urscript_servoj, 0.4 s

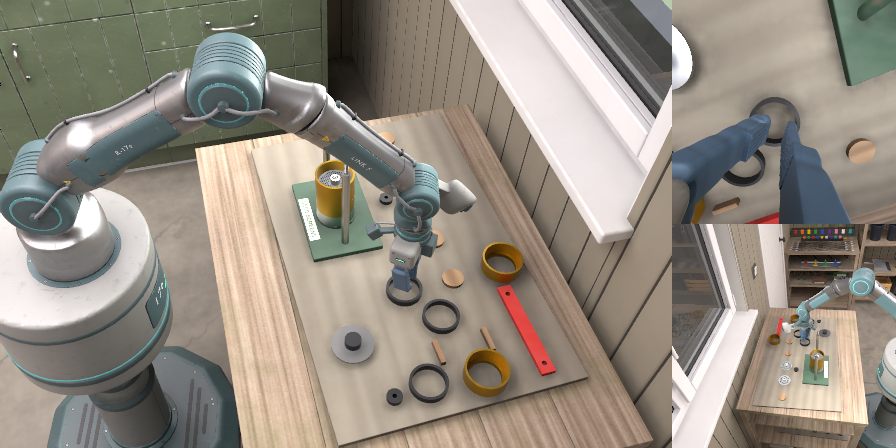R joints 3 50 84 2 45 22, 669 -27 54, 1 3 -100, 45 89 3, 19. Torso joints 200. Base. Camera 492 -837 1182, 3 64 -77, 100 -4 0
servoj([0.0534, 0.8697, 1.4714, 0.0412, 0.7836, 0.3833])
rq_move(202)
set_torso([0.200])
set_base([0.000, 0.000, 0.0000])

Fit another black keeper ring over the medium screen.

servoj([0.0517, 0.8747, 1.4745, 0.0380, 0.7734, 0.3877])
